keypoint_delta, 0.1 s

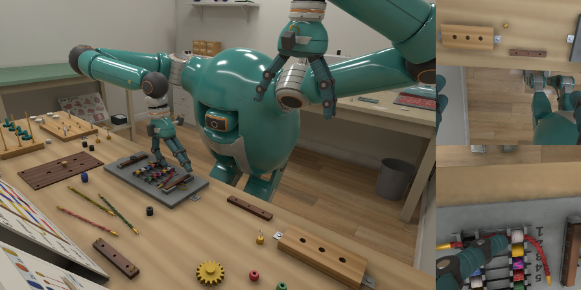R -136 399 717, 11 99 -8, 78 -14 -60, 85, tips 0 -9 143, 12 82 143, -12 104 128. L 154 141 525, 0 100 0, -80 0 60, 126, tips 0 75 145, 12 -74 147, -12 -74 147. Base. Camera 434, 2 42 91, 100 -4 0

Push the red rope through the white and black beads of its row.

R496502504496501503503499497t500500500i500499500m500499500 L500500500 B500500500
